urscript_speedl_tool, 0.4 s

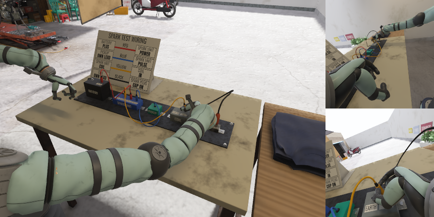R 99 500 740, -66 45 60, 71 10 70, 2, tips 13 28 90, 16 47 92, 6 38 52. L -397 451 703, 13 86 -50, -97 0 -25, 16, tips 14 -19 91, 14 -60 92, 5 -37 62. Base. Camera 572, 1 57 82, 100 -1 0

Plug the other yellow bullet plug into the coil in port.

speedl(in_tool([-0.003, 0.000, 0.001, 0.00, 0.00, 0.00]), a=5) # right
rq_move(255) # right
set_thumb([0.003, 0.002, 0.000]) # right
set_index([0.000, -0.001, -0.003]) # right
set_middle([0.000, 0.000, 0.000]) # right
speedl(in_tool([0.000, 0.000, 0.000, 0.00, 0.00, 0.00]), a=5) # left
rq_move(202) # left
set_thumb([0.000, 0.000, 0.000]) # left
set_index([0.000, 0.000, 0.000]) # left
set_middle([0.000, 0.000, 0.000]) # left
set_base([0.000, 0.000, 0.000])
